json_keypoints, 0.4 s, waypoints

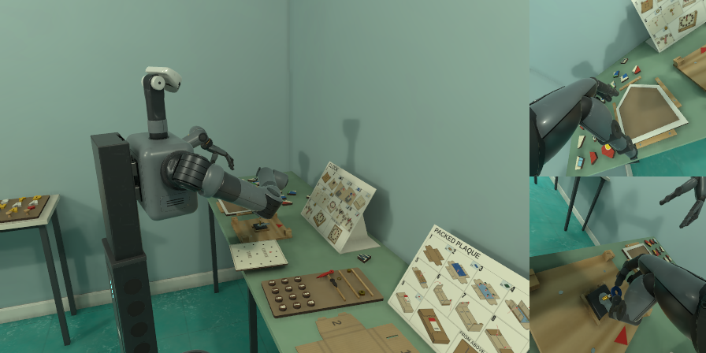R 512 152 76, 1 1 -100, -24 97 1, 8, tips 17 28 108, 25 62 109, 6 44 65, -13 42 58. L 474 497 214, 0 -1 -100, -100 9 0, 96, tips 17 13 122, 29 -106 123, 6 -107 125, -18 -107 121. Base. Camera -281 -1332 830, 46 83 -32, 87 -49 -2
{"right": {"points": [511.1, 150.9, 196.1, 515.4, 138.3, 76.0, 508.5, 165.8, 76.2], "thumb": [17.2, 28.1, 107.7], "index": [25.3, 61.8, 108.9], "middle": [5.6, 44.0, 65.3], "ring": [-13.5, 42.3, 58.2]}, "left": {"points": [473.9, 497.5, 333.6, 416.6, 501.6, 213.4, 532.1, 491.5, 213.9], "thumb": [16.9, 12.7, 121.9], "index": [29.1, -106.0, 123.5], "middle": [5.6, -106.9, 124.6], "ring": [-18.0, -107.0, 121.0]}, "base": [0.0, 0.0, 0.000]}

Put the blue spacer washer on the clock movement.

{"right": {"points": [510.6, 150.3, 192.9, 514.2, 142.1, 72.9, 509.3, 161.5, 73.1], "thumb": [18.2, 31.2, 106.5], "index": [25.3, 58.2, 107.6], "middle": [5.6, 44.0, 65.2], "ring": [-13.4, 42.4, 58.2]}, "left": {"points": [473.9, 497.0, 333.9, 416.5, 501.1, 213.7, 532.1, 491.0, 214.2]}}
